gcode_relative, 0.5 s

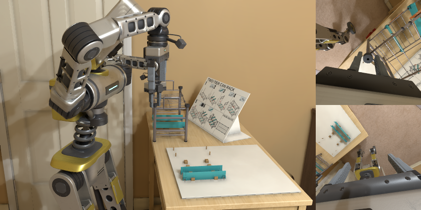R 326 -102 476, 0 0 -100, 0 -100 0, 110. L 142 437 212, 0 0 -100, 56 83 0, 36. Base. Camera 656 -1127 742, -29 91 -31, 95 31 1

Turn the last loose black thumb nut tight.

T2 G91 G1 X0.1 Y-0.3 Z0.1 A0.0 B0.0 C-18.9 S0.3
